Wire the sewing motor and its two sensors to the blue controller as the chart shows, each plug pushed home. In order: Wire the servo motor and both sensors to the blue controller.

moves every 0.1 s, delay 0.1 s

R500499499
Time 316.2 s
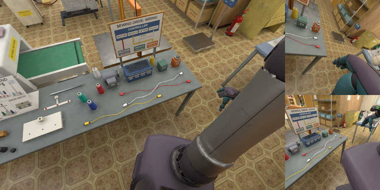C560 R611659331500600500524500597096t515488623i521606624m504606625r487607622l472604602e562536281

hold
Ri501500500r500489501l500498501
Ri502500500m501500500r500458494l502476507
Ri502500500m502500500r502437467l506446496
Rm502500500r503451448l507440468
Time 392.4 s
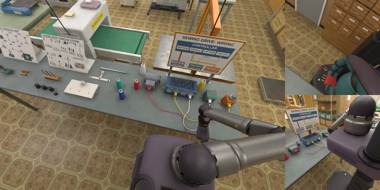C560 R599728294518598500499500400020t515528624i524562625m506563625r490542557l478541552e628619272

R434495521499464501500
R435495525499464501500
R437494529500464500500e462514570
R441494537500464500500e456513568
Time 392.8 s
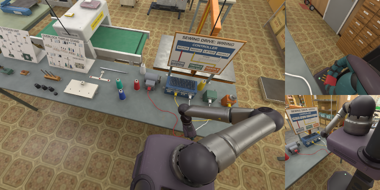C560 R578726303516599506539500408020t515528624i524562625m506563625r490542556l478542551e619623294

R445494544500465500500e453512562
R452494553500466500500
R459494559501468500500
R467494565501470500500
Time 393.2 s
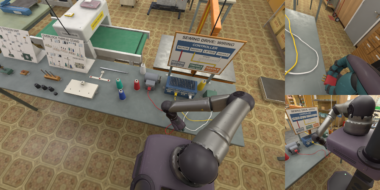C560 R564725316513599511568499426020t515528624i524562625m506563625r490542556l478542551e608626310

R475494568501473500500
R480494571500475500500e467490526
R483494571500476500500
R485494569500477500500
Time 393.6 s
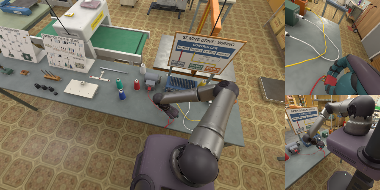C560 R555723339509599514587500450020t515528624i524562625m506563625r490542556l478542551e595623322

R487494563501479501500
R490495550501484501500
R493496536501488500500
R497498520
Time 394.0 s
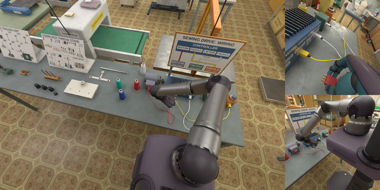C560 R551721360505599516596500472020t515528624i524562625m506563625r490542556l478542551e585619328

hold
hold
hold
hold
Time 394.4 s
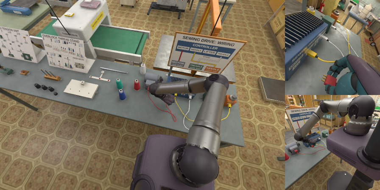C560 R550721363505599516597500475020t515528624i524562625m506563625r490542556l478542551e584619329

hold
R500502499
R500506498
R500513498e499511500
R500518497e498515500
R500522497
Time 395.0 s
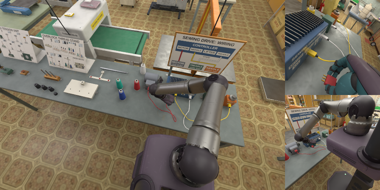C560 R550724362505599517597500475020t515528624i524562625m506563625r490542556l478542551e584622329

R500523497
R499524497
R500523497
R500519497
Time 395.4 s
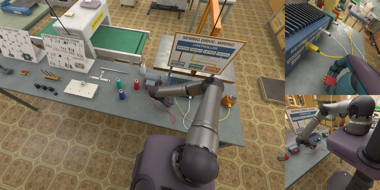C560 R550732362505599516597500475020t515528624i524562625m506563625r490542556l478542551e581627329

R500514498t503522493i498489497m499490496
Rt501508498i499496499m500496499
Rt500499500i500501500m500501500
Rt500497500i500503500m500503500
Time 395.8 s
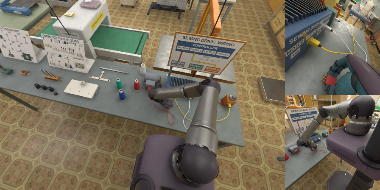C560 R550736361505599517597500475021t515527625i524563626m506564626r490542556l478542551e580630329

R501500499t500496500i500505500m500505500
Rt500491499i500512499m500511499r500500503l501498502
Rt500493500i500509500m500508500r500499504l500499503
Rt500497500i500505500r500500505l501498505
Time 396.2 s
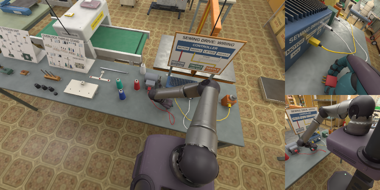C560 R550737361505599517597500475033t514521624i524569626m506570625r490542557l478541552e580630329

R500498499r500499504l500499503
R500494499t501502500r500500503
R500488500r500500502l500500502
R496480502500499501500r500500502
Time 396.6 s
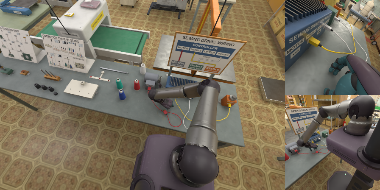C560 R550736361505599517597500475041t515519624i524575626m506575626r490541562l478539556e580629329

R492474504500498501500r500500502
R488476505500497500500l501500502
R488482506r500499501
R492490504500498500500r500499501
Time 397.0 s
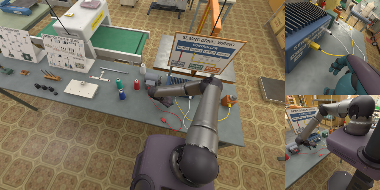C560 R547729363504599517597500477040t515519624i524574626m506575626r490541565l479539559e580624330

R496495502r500499501e500501500
hold
hold
hold
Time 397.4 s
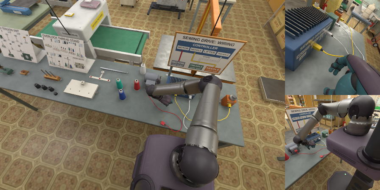C560 R546727364504599517598500478040t515519624i524574626m506575626r490540566l479539559e580624330

hold
R499500494501496500500
R498500488501492500500
R497501477500483500500
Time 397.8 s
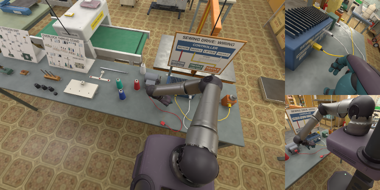C560 R545727363503598517598500480040t515519624i524574626m506575626r490540566l479539559e580624330

R495501467500476500500
R493501457500468499500
R492501451500463500500e504488498
R491502447500461500500e502490499
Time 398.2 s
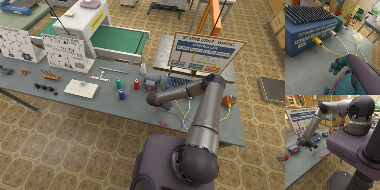C560 R543727351498598518599500513040t515519624i524574626m506575626r490540566l479539559e582619330

R491502446500460500500e500492500
R491502446500460500500e495494502
R490502447500460500500
R491502450500462501500
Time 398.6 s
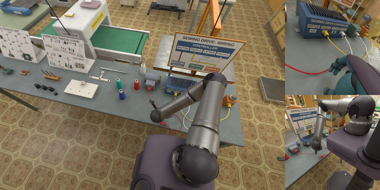C560 R540728334491598515583499555040t515519624i524574626m506575626r490540566l479539559e581617330

R491501454500466501500
R493501464500473501500
R495500474500481500500
R498500485
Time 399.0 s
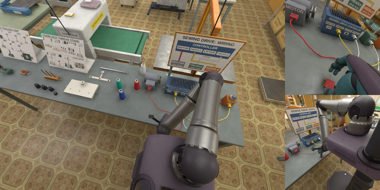C560 R537729321486598511560500580040t515519624i524574626m506575626r490540566l479539559e577618332

R499500493500495500500
hold
hold
R501499499
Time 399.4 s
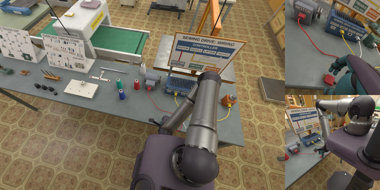C560 R536729320485598510557500582040t515519624i524574626m506575626r490540566l479539559e576618332

hold
R503501500t500503500i499498500m500498500
R506504501500501500500t500510498i499494499m500495498r500500498l500500499
R509509503t500504499i500497499m500497499r499500500l500499500
R512516503t501509498i500495499m500495499r500500498l500500498e509509496
R511519503500501500500t500496501i500502501m500501501r500500501l500500501
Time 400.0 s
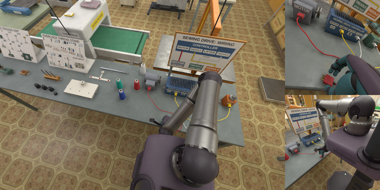C560 R538730320485598510557500582029t515526623i523570625m506571624r490540565l479539559e577618332

R508519502i500502501
R504513500t499500502i500497501m500497501
R501508499t500503501i500495500
Rt500505500i500494500m500495500
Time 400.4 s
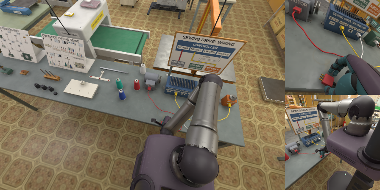C560 R541736321485598510558500582029t515525625i524569626m506569625r490540566l478539560e579622331

Rt500506500i500494500m500495500
R500500499t500501500i500496500m500495500
Rt500502499i500498499m500499500
Rt501512496i499494498m500496498r500500499l501500499
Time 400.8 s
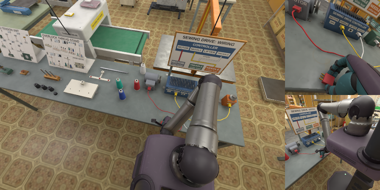C560 R541736321486598510558500582023t515526625i524565626m506565626r490540566l478539560e579622331

Rt502523492i499490496m500492496r500500497l501500497
Rt503529490i498486496m499488495
Rt503527490i498486495r500500497l501500497
R500496499r500500497
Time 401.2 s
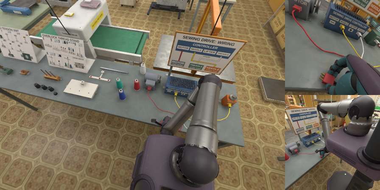C560 R541736321485598510558500582020t515529624i524564626m506565625r490540563l479539557e579622331

R501489499i498485495m500488495l500500498
R502479504500504500500t503526491r500500497l500500498
R504471513500512500500
R506471524500521500500r500501497l500501498
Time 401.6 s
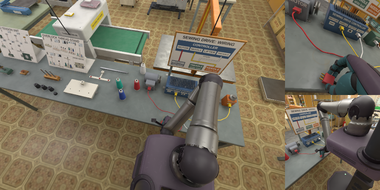C560 R541734321486598510558500581020t515529624i524564625m507565625r490540560l479539555e579620331

R508478533500528500500
R509486539500533500500e509486495
R509491541500535500500r500501498l500501498e509496495
R509492542500536500500
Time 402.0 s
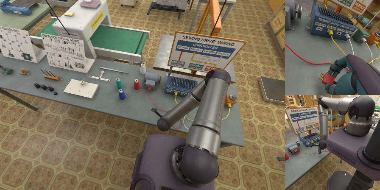C560 R544726333490598514581500558020t515529624i524564625m507565625r490541558l479540553e583611329

R509493542500536500500
R509493542500536500500r499502499l500501500
R509493542500536500500
R509492540500535500500
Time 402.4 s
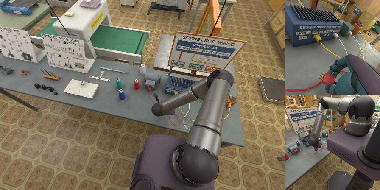C560 R546724345496598517597500526020t515529624i524564625m507565625r490542556l478541551e584612329

R509492539500534500500e499512501
R508493533500529500500e499513502
R506495525500522500500e497510502
R504497516500514500500
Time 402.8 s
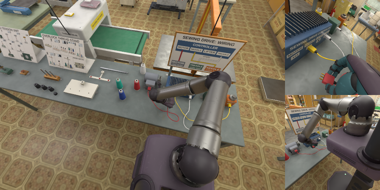C560 R550722358502598517599500488020t515529624i524564625m507565625r490543556l478542551e584615329

hold
hold
hold
R501499499
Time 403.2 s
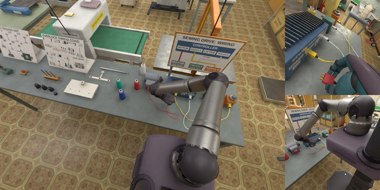C560 R550721362504599517597500476020t515529624i524564625m507565625r490543556l478542551e583616329

Rt504526490
R501499500
R503500507500501500500
R505501515
R507504524501502500500
